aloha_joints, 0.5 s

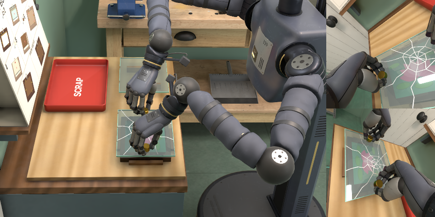R joints 98 22 -100 105 -110 54 -133, 505 55 69, -1 -1 -100, 71 71 -1, 16, tips 16 32 124, 21 64 125, 4 61 124, -13 58 121, -28 60 109. L joints 62 56 -57 120 50 -85 57, 531 230 68, 0 -1 -100, -100 -2 0, 15, tips 14 -33 123, 21 -64 125, 4 -62 124, -13 -59 121, -28 -62 109. Torso joints 587. Base. Camera 755 1415 1092, -18 -79 -59, -98 20 3
[1.087, 0.969, -0.999, 2.088, 0.866, -1.488, 0.990, 0.16, 0.014, -0.033, 0.123, 0.021, -0.064, 0.125, 0.004, -0.062, 0.124, -0.013, -0.059, 0.121, -0.028, -0.062, 0.109, 1.712, 0.380, -1.738, 1.829, -1.928, 0.950, -2.320, 0.16, 0.016, 0.032, 0.124, 0.021, 0.064, 0.125, 0.004, 0.061, 0.124, -0.013, 0.058, 0.121, -0.028, 0.060, 0.109, 0.587, 0.000, 0.000, 0.000]

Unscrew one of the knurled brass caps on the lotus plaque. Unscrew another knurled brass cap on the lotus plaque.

[1.102, 0.899, -1.010, 2.088, 0.781, -1.659, 1.192, 0.20, 0.014, -0.030, 0.124, 0.021, -0.066, 0.125, 0.004, -0.064, 0.125, -0.013, -0.062, 0.121, -0.028, -0.065, 0.109, 1.714, 0.406, -1.748, 1.785, -1.757, 0.836, -2.653, 0.21, 0.016, 0.029, 0.124, 0.021, 0.067, 0.126, 0.004, 0.064, 0.124, -0.013, 0.061, 0.121, -0.028, 0.063, 0.109, 0.586, 0.000, 0.000, 0.000]
